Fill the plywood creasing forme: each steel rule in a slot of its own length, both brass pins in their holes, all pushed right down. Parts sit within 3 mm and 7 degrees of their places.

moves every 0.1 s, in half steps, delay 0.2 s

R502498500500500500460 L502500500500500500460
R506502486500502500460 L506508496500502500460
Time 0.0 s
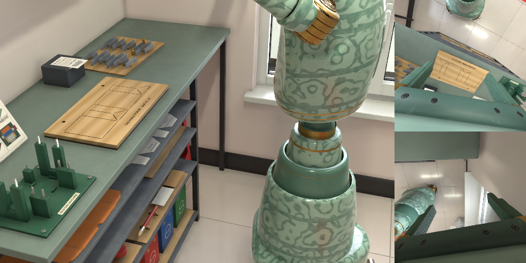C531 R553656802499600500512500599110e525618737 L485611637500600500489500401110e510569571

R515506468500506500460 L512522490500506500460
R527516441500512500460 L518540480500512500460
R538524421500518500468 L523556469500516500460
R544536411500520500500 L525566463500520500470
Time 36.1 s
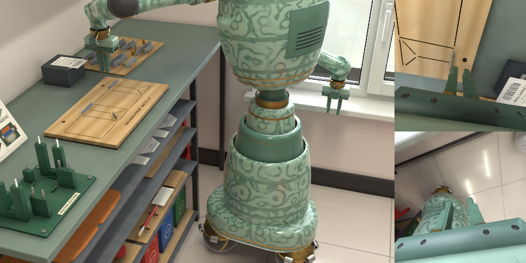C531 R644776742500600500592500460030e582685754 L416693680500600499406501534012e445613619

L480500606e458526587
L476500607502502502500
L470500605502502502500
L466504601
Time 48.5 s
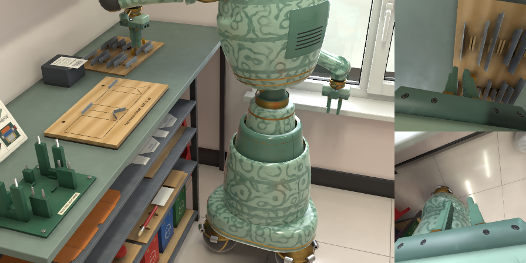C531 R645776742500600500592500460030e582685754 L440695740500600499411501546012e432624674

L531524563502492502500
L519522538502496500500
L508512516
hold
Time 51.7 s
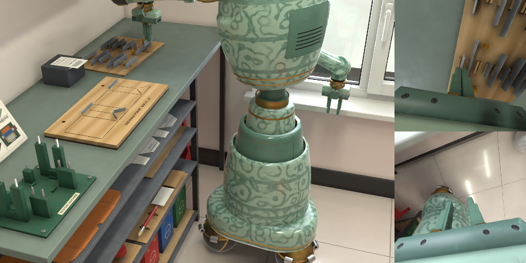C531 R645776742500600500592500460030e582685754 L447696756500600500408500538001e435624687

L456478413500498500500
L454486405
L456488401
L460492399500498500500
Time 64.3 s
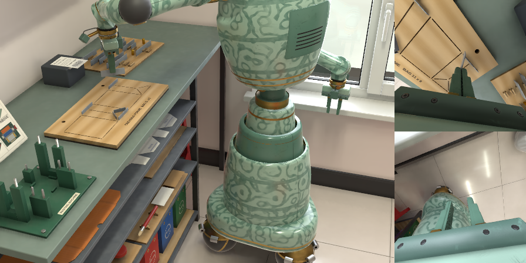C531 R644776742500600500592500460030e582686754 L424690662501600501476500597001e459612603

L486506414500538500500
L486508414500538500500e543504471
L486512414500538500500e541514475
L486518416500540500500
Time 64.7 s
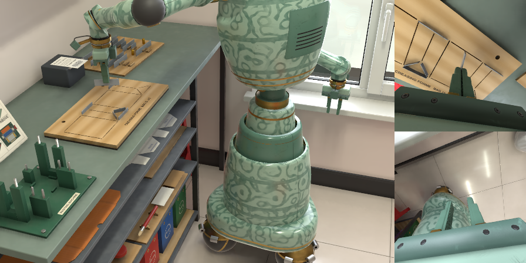C531 R644776742500600500592500461030e582685754 L422691644502600500504500600001e469612597

L488524420498538500500
L491528438498526500500
L493532460500514500500
L496520482500506500500
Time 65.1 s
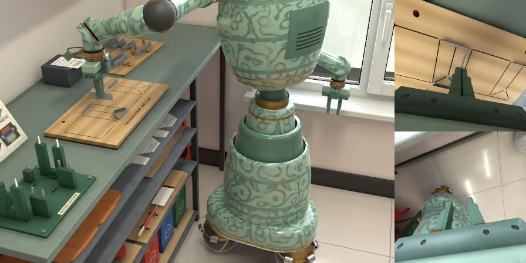C531 R644776742500600500592500460030e582686754 L419696628503600499528500596001e475614593

L498506494
hold
hold
L500502500
L500506500
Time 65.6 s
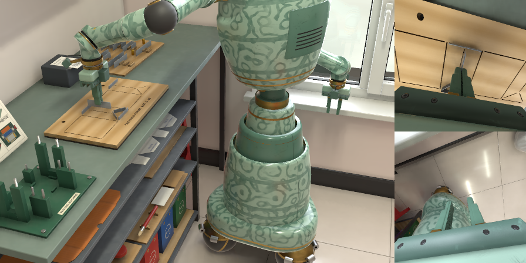C531 R645776742500600500592500460030e582686754 L419699625503600499531500595001e475615594

L500510500
L502510500498502500500
L502510500e500510500
L500512500e500510500
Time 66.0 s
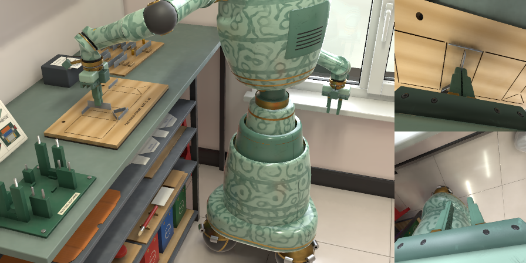C531 R645776742500600500592500460030e582686754 L419700625503600499531500595001e474616594

L500512500
L502512500
L500510500500500502500
L500510500502500504500
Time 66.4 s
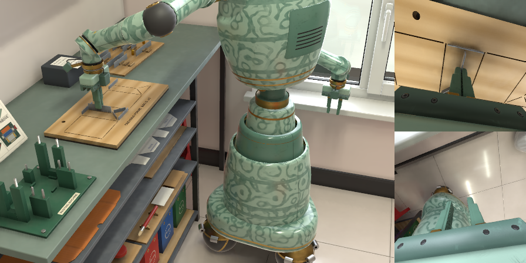C531 R645776742500600500592500460030e583685754 L419703625503600498532501595001e474617594

L500510500502500504500
L500510500
L500510498
hold
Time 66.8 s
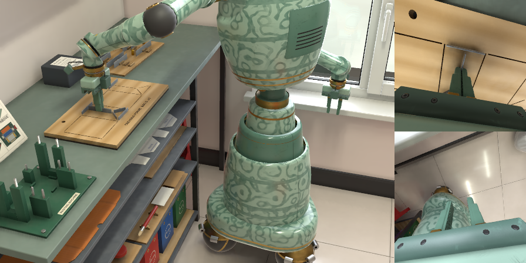C531 R645776742500600500592500460030e582685754 L419705625501600499532500595001e474618594

hold
hold
L500500500
hold
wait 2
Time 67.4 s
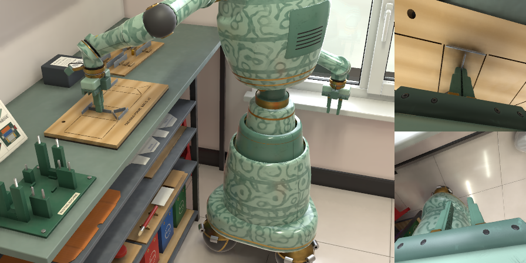C531 R645776742500600500592500460030e583685754 L419706625501600499532500595001e474618594

L500500500500500500511
hold
hold
hold
L500494500
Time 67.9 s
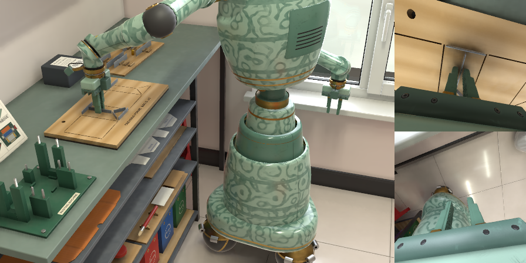C531 R644776742500600500592500460030e582685754 L419706625501600499532500595012e474618594

L500480498
L502464508500496500500
L505454538500484500500
L506454568500472500500
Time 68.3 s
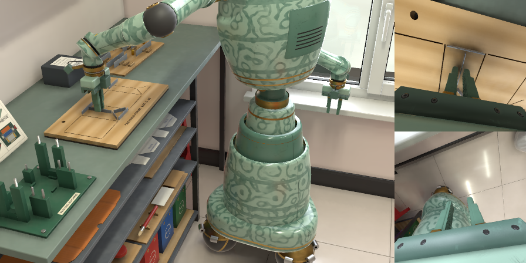C531 R644776742500600500592500460030e582685754 L419702626501600499531500595012e475616594

L504466584500466500500e468490517
L504478586500464500500
L504486586500464500500
L506490586502462500500
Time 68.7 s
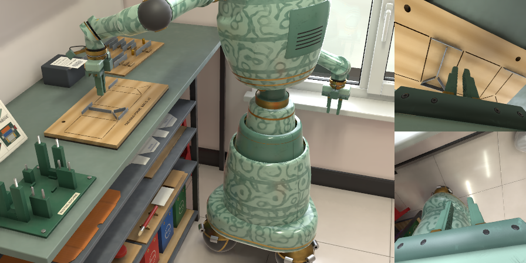C531 R645776742500600500592500460030e582685754 L419695642500600499509501600012e469614597

L506494586502462500500
L504496586502462498500
L504496586500464498500
L504496586500464500500
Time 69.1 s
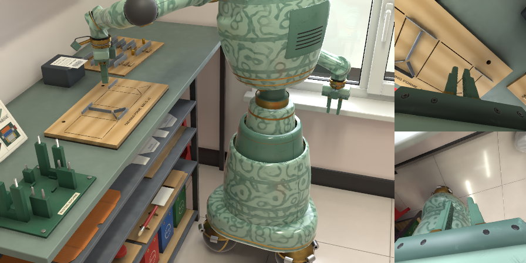C531 R645776742500600500592500460030e582685754 L420693659500600500482500598012e458612604

L506498586500462500500
L506498586502462500500
L504498586502462500500
L504500584500464500500
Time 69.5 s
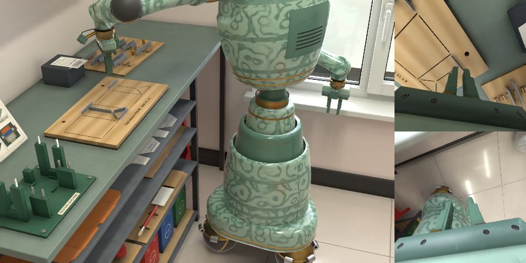C531 R645776742500600500592500460030e582685754 L421693678501600500456500590012e448614616

L504500586500464500500
L504502586500464500500
L504502586500462500500e466504573
L504504586500462502500
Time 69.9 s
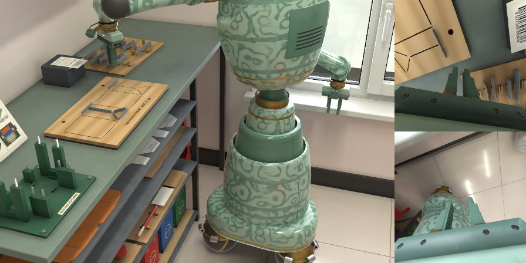C531 R644776742500600500592500460030e582685754 L421693695501600500434501575012e439616629

L504504586502464502500
L506508584502464500500
L506512584502462500500
L504518580500466500500
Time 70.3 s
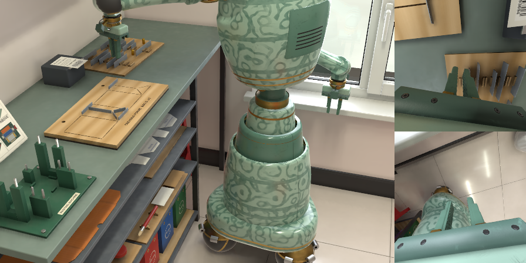C531 R645776742500600500592500460030e582685754 L422695714500600500417500555012e433617646

L503522560500476500500
L503522538500486500500
L502514516
hold
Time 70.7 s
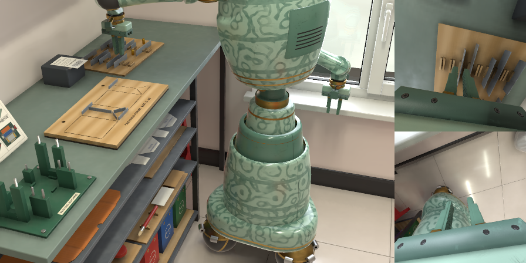C531 R644776742500600500592500460030e582685754 L422699726500600499408501539012e431619658

L500500500
hold
L500506500
L500524498
L502536498
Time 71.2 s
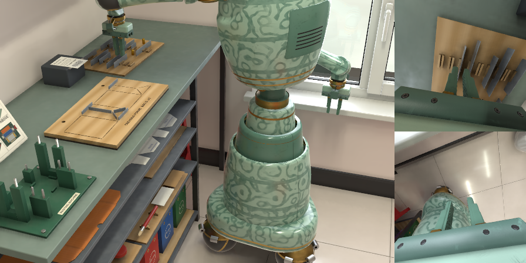C531 R644776742500600500592500460030e582685754 L422700727500600500407500538012e431620661

L502526500
L500508500
hold
L500498500500500500488
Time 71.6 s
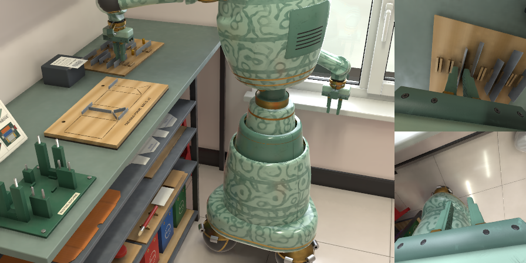C531 R644776742500600500592500460030e582685754 L422706727500600499408500538012e431623662

hold
hold
L502476500
L502446500
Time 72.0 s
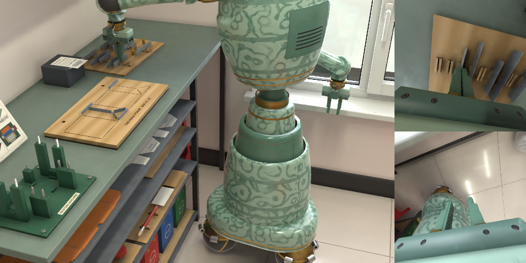C531 R644776742500600500592500460030e582685754 L422706727500600499407500538001e431623662

L500446498
L500474498
L500494500
hold
